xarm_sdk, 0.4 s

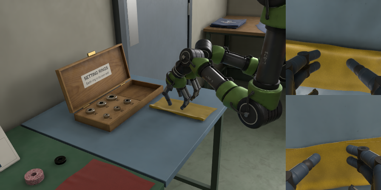R 474 -49 43, 0 4 -100, -100 3 0, 45, tips 0 -32 145, 12 31 146, -12 31 147. L 474 53 45, 0 -4 -100, 100 4 0, 45, tips 0 32 145, 12 -31 147, -12 -30 147. Base. Camera -41 1047 625, 52 -74 -43, -83 -55 -6
right.set_servo_cartesian([473.7, -49.2, 43.3, -180.0, 2.2, -91.8])
right.set_gripper_position(306)
right.move_thumb(0.0, -31.7, 145.5)
right.move_index(11.5, 30.7, 146.3)
right.move_middle(-11.5, 30.8, 146.8)
left.set_servo_cartesian([473.6, 52.6, 44.5, -179.9, 2.0, 92.1])
left.set_gripper_position(305)
left.move_thumb(0.0, 31.8, 145.2)
left.move_index(11.5, -30.9, 146.5)
left.move_middle(-11.5, -30.4, 146.6)
base.move(0.0, 0.0, 0.0)

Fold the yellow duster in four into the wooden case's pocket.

right.set_servo_cartesian([472.1, -44.9, 34.4, -179.9, 2.4, -92.0])
right.move_index(11.5, 30.8, 146.3)
right.move_middle(-11.5, 30.7, 146.8)
left.set_servo_cartesian([472.0, 51.4, 34.5, -179.8, 2.2, 92.2])
left.set_gripper_position(308)
left.move_index(11.5, -31.1, 146.8)
left.move_middle(-11.5, -31.1, 147.0)
base.move(0.0, -0.2, 0.0)
